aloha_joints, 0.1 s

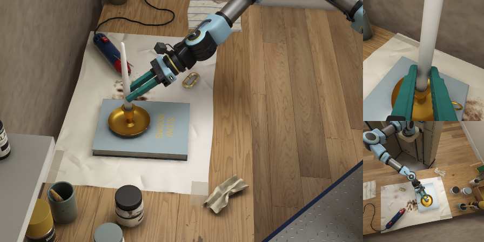R joints 91 75 67 100 -147 22 -99, 721 -611 142, 81 -29 -50, -34 -94 0, 19. Torso joints 644. Camera 1338 293 1136, -47 -52 -71, -76 65 3
[1.580, 1.306, 1.176, 1.747, -2.571, 0.383, -1.733, 0.23, 0.644]

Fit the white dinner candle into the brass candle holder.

[1.582, 1.321, 1.176, 1.745, -2.584, 0.385, -1.733, 0.12, 0.644]
